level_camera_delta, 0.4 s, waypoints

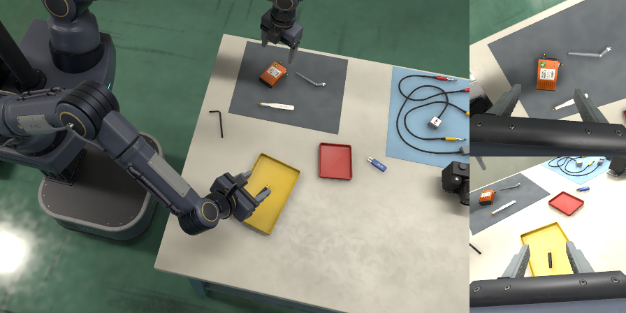R 69 1011 392, 60 57 56, 68 0 -73, 58. L 141 1007 812, 0 100 0, 78 0 -63, 85. Camera 1133, 1 91 42, 100 -1 0

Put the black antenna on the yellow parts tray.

R496490496501500500512 L500499501500501500500
